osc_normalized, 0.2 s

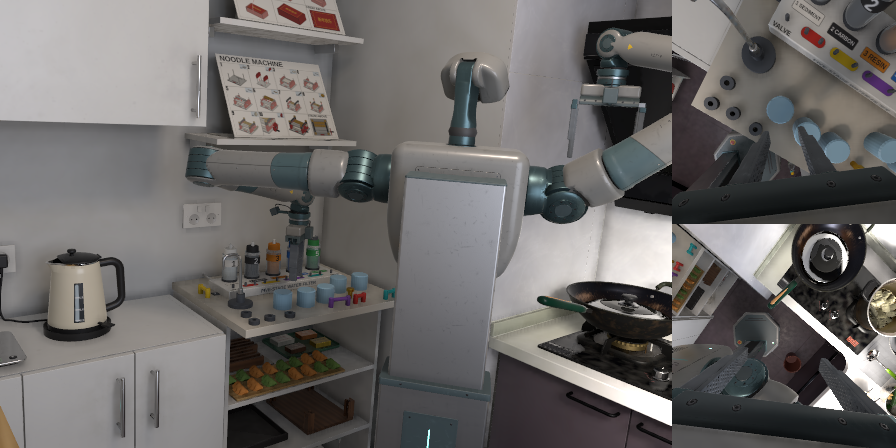R 176 -329 569, 0 0 -100, -13 -99 0, 128. L 372 479 113, 1 1 -100, 100 3 1, 50. Base. Camera -1409 -33 651, 96 21 -19, 23 -97 6

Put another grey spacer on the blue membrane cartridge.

[-0.001, 0.000, 0.000, 0.000, 0.000, 0.000, -1.00, -0.238, -0.032, -0.173, -0.007, -0.002, 0.008, 0.22, 0.000, 0.000, 0.000]
